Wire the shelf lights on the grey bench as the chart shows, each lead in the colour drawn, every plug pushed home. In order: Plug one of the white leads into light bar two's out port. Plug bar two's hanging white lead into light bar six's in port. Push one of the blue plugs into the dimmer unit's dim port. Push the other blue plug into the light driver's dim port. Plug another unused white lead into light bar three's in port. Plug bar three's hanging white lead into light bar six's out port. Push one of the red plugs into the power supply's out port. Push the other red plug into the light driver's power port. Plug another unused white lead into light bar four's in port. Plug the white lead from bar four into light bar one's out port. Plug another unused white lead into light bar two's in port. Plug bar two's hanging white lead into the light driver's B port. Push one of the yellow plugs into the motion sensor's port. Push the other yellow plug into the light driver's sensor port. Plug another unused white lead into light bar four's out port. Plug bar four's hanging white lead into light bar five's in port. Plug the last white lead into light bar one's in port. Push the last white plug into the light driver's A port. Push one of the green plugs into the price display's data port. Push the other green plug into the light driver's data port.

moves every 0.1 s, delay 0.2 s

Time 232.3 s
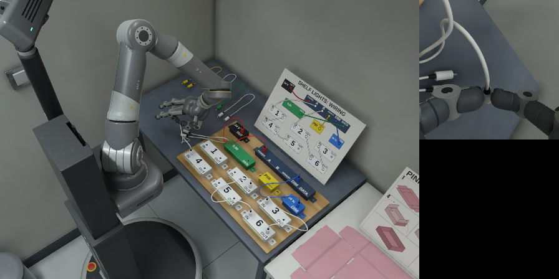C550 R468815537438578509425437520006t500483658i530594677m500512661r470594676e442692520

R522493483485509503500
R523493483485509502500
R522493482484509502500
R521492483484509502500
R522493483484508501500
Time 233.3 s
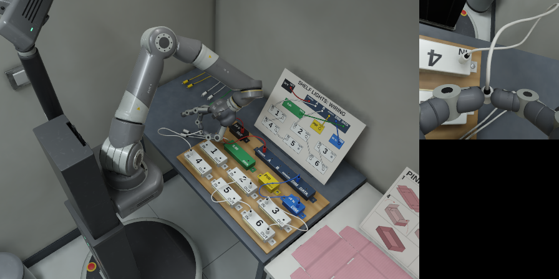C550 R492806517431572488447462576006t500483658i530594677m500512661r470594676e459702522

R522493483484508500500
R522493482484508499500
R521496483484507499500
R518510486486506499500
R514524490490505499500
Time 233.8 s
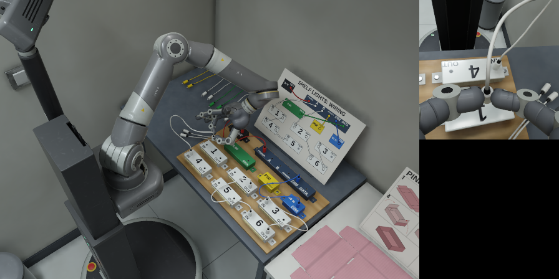C550 R505802507429567478461488591006t500483658i530594677m500512661r470594676e469708521

R507527495495502500500
R501522498
R499512500
R500504500500500499500m500476484
Rt500514492i500499500m500478486r500499501
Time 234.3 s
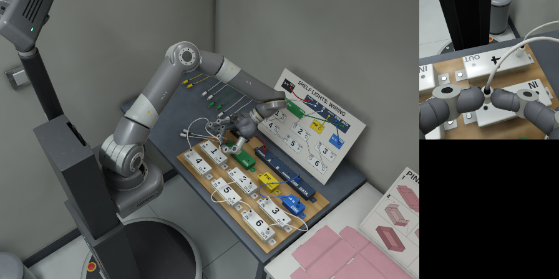C550 R509813503427563473466500594006t500483658i530594677m500512661r470594676e475718524

Rt500511494i500497501m500483490r500497502
R500502500t500509495m500486492
R500512500499500501500i500499500r500499500
R500522500i500501500r500501499
R501520500499501501500
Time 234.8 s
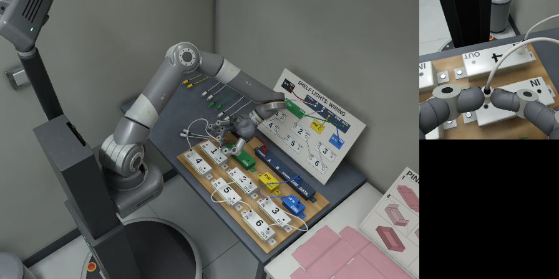C550 R509814503428564473466501594006t500483659i530592677m500512661r470592678e476720525

R500511500i500502499m500485491r500502499
R500506499m500486492
R500505500
R500504500
R500503500r500501500
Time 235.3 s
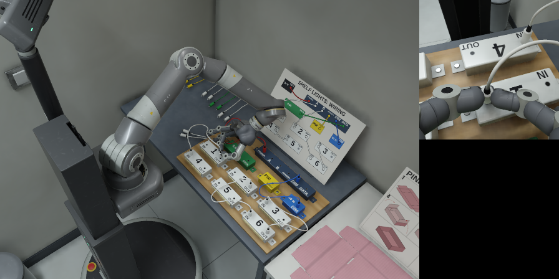C550 R509822503426562473467501594006t500483659i530594677m500512661r470593676e478725526

hold
Rt500510494i500501500m500484490
Rt500512493m500481489
Rt500513492m500479487
R500502500t500516491m500476484
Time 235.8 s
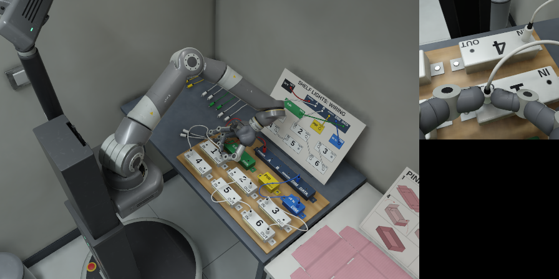C550 R510823503427562473467501594006t500483659i530595676m500512661r470595676e478725526

R500503500t500517489m500474482
R499504500
R499505500
R499505500
R499506500
R499507500
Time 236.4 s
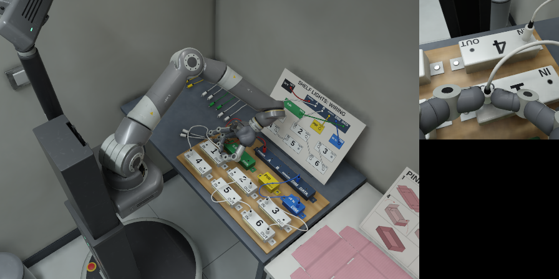C550 R509824503427562473467501594006t500483659i530595676m500512661r470595676e478726526

R499508500
R499506500
R499506500
R498507500
hold
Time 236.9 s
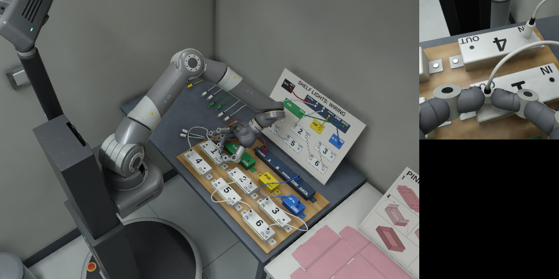C550 R510825503427562473466501594006t500483658i530595676m500512661r470595676e479727526

R498507500
R498506500500500500500
hold
hold
hold
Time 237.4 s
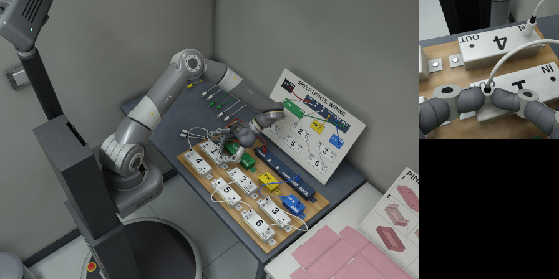C550 R510826503427562473466501594006t500483658i530595676m500512661r470595676e479727527

hold
R499502500
R499500500
Rt500512493i500507496m500481488r500508496
Rt500502497i500519489m500496495r500517491
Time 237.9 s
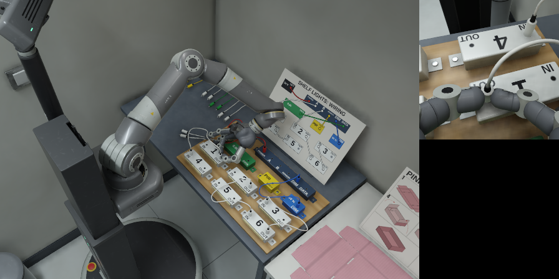C550 R510826503427562473466501594005t500483658i530595676m500512661r470595676e479727527

Rt500496500i500522486m500507499r500522487
Rt500495500i500517489m500509499r500519487
Rt500495500i500512491m500509501r500515489
Ri500508494m500504501
Rt500499500i500506495
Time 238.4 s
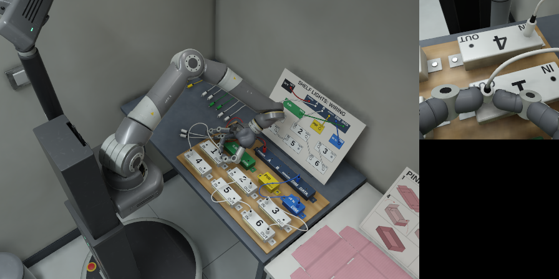C550 R509826503427562473466501594015t500480658i530617663m500518659r470618663e479727527

hold
Rr500501499
hold
hold
hold
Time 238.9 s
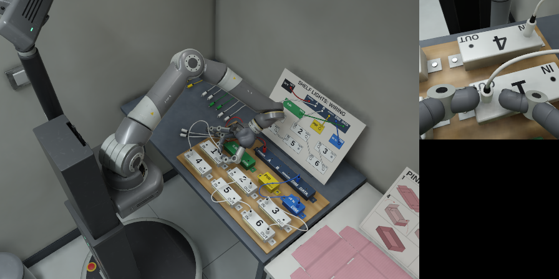C550 R509826503427562473466501594019t500478658i530624657m500520660r470624657e479727527

hold
R503490500t500498500m500501500
R507480499
R514473493
R519470486m500501500
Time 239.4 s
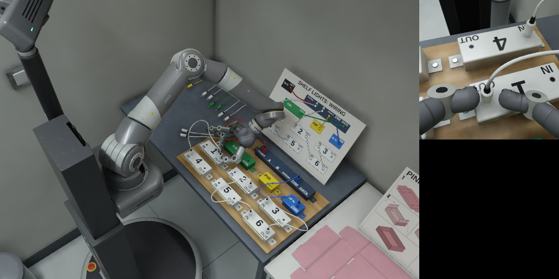C550 R510823503427562473466501594020t500477658i530624657m500521660r470625657e479724525

R522469482e510490486
R520471481
R516476485
R512483489
R506492494
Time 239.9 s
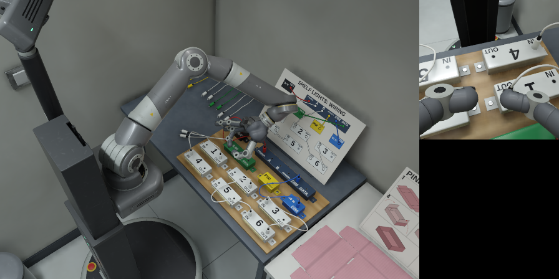C550 R521807495427563473467501594022t500476658i530624657m500522660r470625657e483718518

hold
hold
R500500500
R500496500e500497500
R500491500e500491500
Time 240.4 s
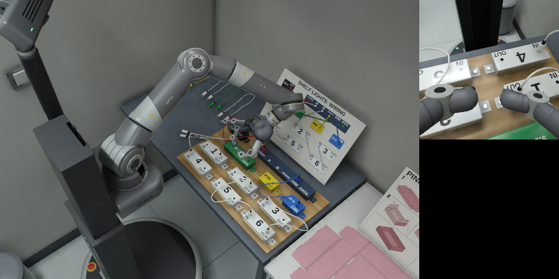C550 R523804492427562473467501594022t500476658i530624657m500522660r470625657e485718516

R500485500e501485500
R500480500e500480500
R500475500e499477499
R500475500e499478499
R500481500e500481500
